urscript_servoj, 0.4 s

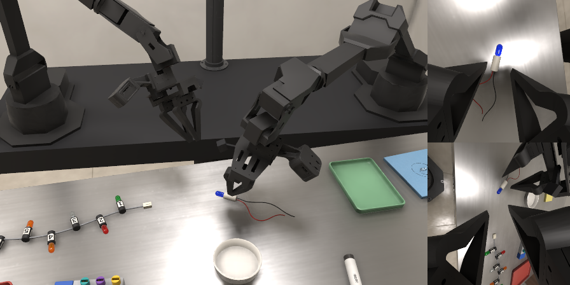R joints 61 2 116 -30 33 141, 322 -110 106, 49 33 -81, 70 41 59, 30. L joints 52 52 40 14 80 112, 392 -30 35, -11 -24 -96, -88 47 -2, 36. Camera 927 -143 559, -78 10 -61, 12 99 1
servoj([1.0653, 0.0292, 2.0197, -0.5168, 0.5740, 2.4576]) # right
rq_move(139) # right
servoj([0.9035, 0.9133, 0.7063, 0.2427, 1.4021, 1.9524]) # left
rq_move(116) # left

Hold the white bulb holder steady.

servoj([0.9039, 0.9861, 0.6422, 0.2533, 1.4015, 1.9593]) # left
rq_move(114) # left
